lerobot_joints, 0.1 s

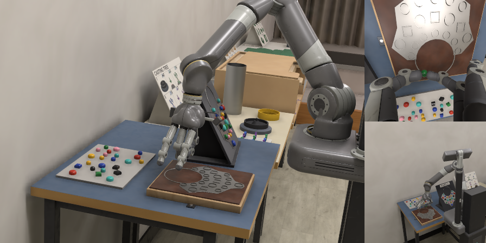R joints 33 36 66 122 -52 50 -40, 478 198 912, 3 14 -99, 12 98 14, 9, tips 0 -19 157, 30 111 168, 0 13 160, -30 110 168. Torso joints 721. Camera 74 1777 1525, 24 -93 -29, -96 -28 8
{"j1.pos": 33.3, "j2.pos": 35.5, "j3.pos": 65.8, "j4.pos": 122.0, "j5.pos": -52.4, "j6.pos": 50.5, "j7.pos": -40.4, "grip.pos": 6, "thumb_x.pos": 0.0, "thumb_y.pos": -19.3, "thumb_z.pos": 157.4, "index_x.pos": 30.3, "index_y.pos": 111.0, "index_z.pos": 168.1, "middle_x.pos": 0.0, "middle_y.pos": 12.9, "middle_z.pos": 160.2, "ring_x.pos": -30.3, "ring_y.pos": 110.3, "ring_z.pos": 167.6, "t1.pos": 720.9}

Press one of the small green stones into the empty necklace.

{"j1.pos": 38.8, "j2.pos": 31.7, "j3.pos": 70.8, "j4.pos": 129.8, "j5.pos": -49.5, "j6.pos": 46.8, "j7.pos": -40.5, "grip.pos": 0, "thumb_x.pos": 0.0, "thumb_y.pos": -17.4, "thumb_z.pos": 156.6, "index_x.pos": 30.3, "index_y.pos": 116.9, "index_z.pos": 162.7, "middle_x.pos": 0.0, "middle_y.pos": 10.0, "middle_z.pos": 158.9, "ring_x.pos": -30.3, "ring_y.pos": 110.3, "ring_z.pos": 167.5, "t1.pos": 721.0}
